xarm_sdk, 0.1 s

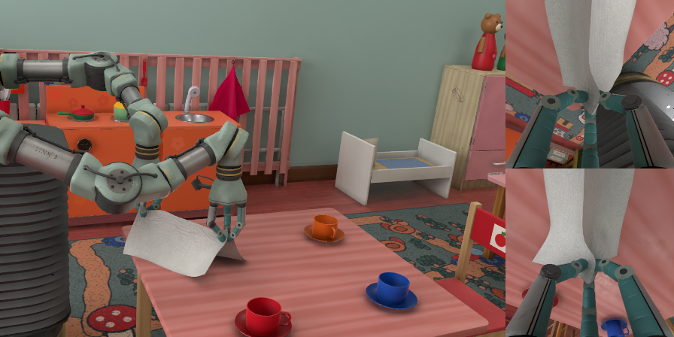R 629 -306 554, 3 -3 -100, 99 16 3, 1, tips 0 -12 146, 8 4 147, -4 1 146. L 470 -111 554, -2 2 -100, -36 -93 -1, 6, tips 0 13 145, 10 -5 144, -8 -3 142. Camera 160 -1449 1128, 40 87 -31, 92 -39 8
right.set_servo_cartesian([628.6, -306.3, 554.0, 178.3, 2.1, 99.0])
right.set_gripper_position(7)
right.move_thumb(0.0, -11.9, 146.5)
right.move_index(8.3, 4.5, 146.5)
right.move_middle(-4.4, 1.0, 145.6)
left.set_servo_cartesian([469.6, -111.0, 554.0, -179.4, 1.5, -21.0])
left.set_gripper_position(38)
left.move_thumb(0.0, 13.4, 144.9)
left.move_index(10.2, -5.1, 143.6)
left.move_middle(-8.0, -3.3, 142.1)

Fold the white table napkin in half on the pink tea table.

right.set_servo_cartesian([590.5, -313.4, 591.4, 178.2, 2.8, 91.9])
right.set_gripper_position(6)
right.move_thumb(0.0, 1.0, 139.9)
right.move_index(-7.9, -4.6, 136.2)
right.move_middle(12.5, -7.2, 135.2)
left.set_servo_cartesian([455.5, -97.2, 590.2, -179.1, 1.6, -27.9])
left.set_gripper_position(0)
left.move_thumb(0.0, 4.7, 140.4)
left.move_index(-0.4, 0.0, 137.9)
left.move_middle(1.1, 0.7, 138.1)
